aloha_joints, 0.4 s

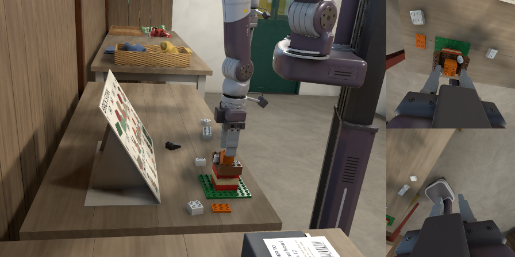R joints 38 -2 35 115 0 31 -18, 285 -361 323, 0 0 -100, -33 -94 0, 37. L joints 45 37 38 115 0 -10 -22, 236 366 124, 0 0 -100, 39 -92 0, 47. Torso joints 802. Base. Camera 142 1306 525, 19 -92 -35, -97 -23 7
[0.789, 0.640, 0.664, 1.999, -0.002, -0.169, -0.391, 0.50, 0.658, -0.035, 0.609, 2.014, 0.002, 0.548, -0.319, 0.40, 0.802, 0.000, 0.000, 0.000]

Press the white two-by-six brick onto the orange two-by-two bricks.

[0.571, 0.471, 0.659, 2.147, -0.033, -0.140, -0.038, 0.50, 0.657, -0.035, 0.609, 2.013, 0.002, 0.548, -0.319, 0.40, 0.802, 0.000, 0.000, 0.000]
